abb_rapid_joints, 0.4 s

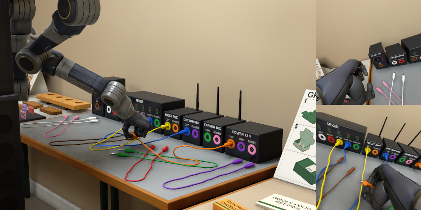R joints -95 54 145 108 17 -51 -56, 356 -111 30, 8 33 -94, 98 -21 0, 1, tips 18 34 106, 18 57 108, 6 44 66, -10 40 59, -21 39 54. L joints 92 7 -34 120 37 -89 -20, 356 421 212, 21 -14 -97, -92 -36 -15, 12, tips 17 -28 106, 17 -66 108, 6 -43 74, -10 -40 66, -21 -39 60. Torso joints 682. Base. Camera -682 -1476 504, 63 75 -20, 76 -64 0
T_ROB_R: MoveAbsJ [-94.6,54.0,145.1,108.0,16.8,-50.7,-56.3], vmax, fine, tool0;
T_ROB_R: g_MoveTo 0.7;
T_ROB_R: Set_thumb [17.8,34.5,106.2];
T_ROB_R: Set_index [18.3,56.8,108.4];
T_ROB_R: Set_middle [6.2,43.6,66.0];
T_ROB_R: Set_ring [-9.7,40.3,59.0];
T_ROB_R: Set_little [-21.1,39.2,53.6];
T_ROB_L: MoveAbsJ [92.1,7.4,-34.5,119.8,36.9,-89.5,-20.0], vmax, fine, tool0;
T_ROB_L: g_MoveTo 11.7;
T_ROB_L: Set_thumb [17.4,-28.1,106.5];
T_ROB_L: Set_index [17.5,-66.3,107.8];
T_ROB_L: Set_middle [6.2,-43.2,74.2];
T_ROB_L: Set_ring [-9.9,-40.1,66.1];
T_ROB_L: Set_little [-21.5,-39.2,59.6];
Set_torso [681.7];
Set_base [0.0,0.0,0.0];

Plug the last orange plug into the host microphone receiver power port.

T_ROB_R: MoveAbsJ [-94.6,54.5,144.8,109.0,16.1,-51.3,-55.9], vmax, fine, tool0;
T_ROB_R: g_MoveTo 0.5;
T_ROB_R: Set_thumb [18.7,45.9,100.0];
T_ROB_R: Set_index [21.6,44.8,100.3];
T_ROB_R: Set_middle [6.2,44.6,63.0];
T_ROB_R: Set_ring [-9.7,41.7,56.1];
T_ROB_R: Set_little [-21.0,40.2,52.2];
T_ROB_L: g_MoveTo 11.8;
T_ROB_L: Set_thumb [17.5,-27.9,106.6];
T_ROB_L: Set_index [17.4,-66.4,107.8];
T_ROB_L: Set_middle [6.2,-43.3,74.9];
T_ROB_L: Set_ring [-9.9,-40.0,65.4];
T_ROB_L: Set_little [-21.1,-38.7,59.0];
Set_base [0.2,0.0,0.0];
